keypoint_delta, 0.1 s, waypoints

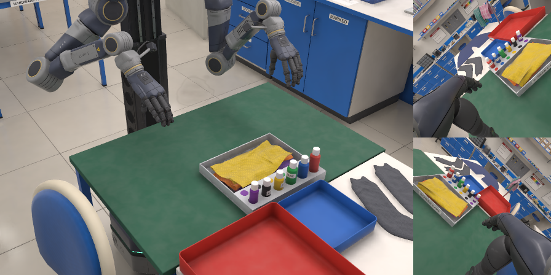R -147 757 1199, 8 99 -7, 73 -11 -67, 96, tips 15 -12 123, 21 104 125, 4 106 125, -13 107 121, -28 105 102. L 257 756 1438, 4 99 -10, -43 11 90, 96, tips 15 12 123, 22 -105 124, 4 -106 126, -13 -107 122, -28 -104 102. Base. Camera 958, 0 57 82, 100 0 0

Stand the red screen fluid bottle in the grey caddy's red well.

R498499505500501500500501499t500500500i500502500m500500500r500500500l500500500 L492500519494497504497502505t500500501i500500501m500500500r500501500l500500500 B499500500
